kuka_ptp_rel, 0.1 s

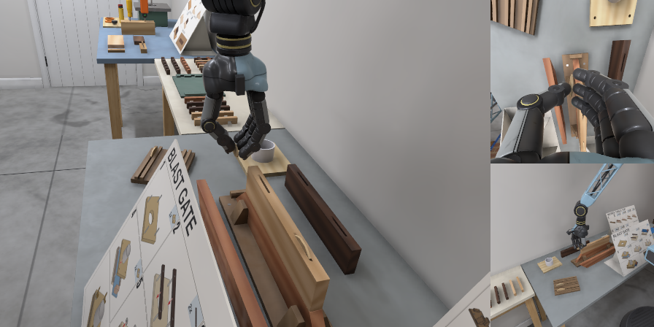R joints -36 35 11 110 -17 32 54, 527 443 971, 9 2 -100, 99 8 9, 2, tips 0 -14 176, 30 10 178, 0 11 178, -30 10 178. Torso joints 574. Camera 454 -214 1305, 12 86 -50, 99 -10 8

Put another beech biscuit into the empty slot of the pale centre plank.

PTP_REL {A1 2.87, A2 -0.90, A3 0.96, A4 0.87, A5 0.17, A6 -0.26, A7 -3.64}
GRIP(0.1)
